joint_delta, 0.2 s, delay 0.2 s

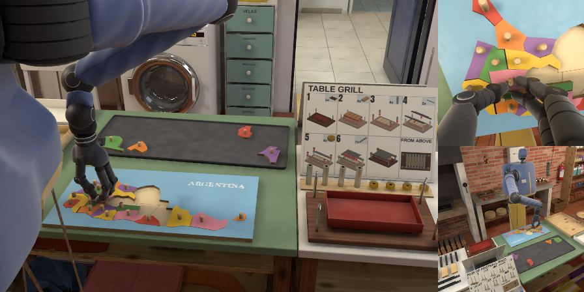R joints 82 27 -122 121 -64 -23 -72, 496 -108 838, -1 -4 -100, -30 -95 4, 8, tips 0 -16 177, 15 16 179, -15 12 177. Torso joints 876. Base. Camera -636 -547 1670, 86 5 -50, 5 -100 -2

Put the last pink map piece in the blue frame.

R500500500500500500500509t500494500i500501499m500506501 B500500500
